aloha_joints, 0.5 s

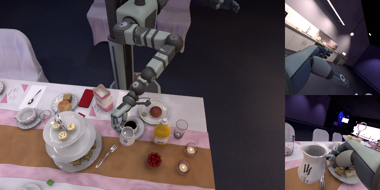R joints 98 -8 -79 113 -11 9 120, 339 -664 165, 32 -58 -75, -54 -76 36, 0, tips 12 43 101, 18 40 104, 6 43 104, -10 36 101. L joints 143 60 42 125 -15 21 12, 519 100 417, 27 -96 6, -94 -28 -18, 81, tips 13 10 103, 18 -89 104, 3 -89 105, -11 -90 102. Torso joints 595. Camera 586 -920 867, -29 53 -80, 87 49 1
[2.504, 1.049, 0.736, 2.186, -0.266, 0.372, 0.205, 1.00, 0.013, 0.010, 0.103, 0.018, -0.089, 0.104, 0.003, -0.089, 0.105, -0.011, -0.090, 0.102, 1.708, -0.134, -1.386, 1.975, -0.196, 0.154, 2.089, 0.00, 0.012, 0.043, 0.101, 0.018, 0.040, 0.104, 0.006, 0.043, 0.104, -0.010, 0.036, 0.101, 0.595]

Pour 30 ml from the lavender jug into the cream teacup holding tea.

[2.505, 1.049, 0.736, 2.186, -0.265, 0.371, 0.206, 1.00, 0.013, 0.010, 0.103, 0.018, -0.089, 0.104, 0.003, -0.089, 0.105, -0.011, -0.090, 0.102, 1.728, -0.323, -1.435, 2.242, -0.212, 0.076, 1.802, 0.00, 0.016, 0.070, 0.082, 0.016, 0.026, 0.097, 0.004, 0.033, 0.099, -0.010, 0.035, 0.100, 0.594]
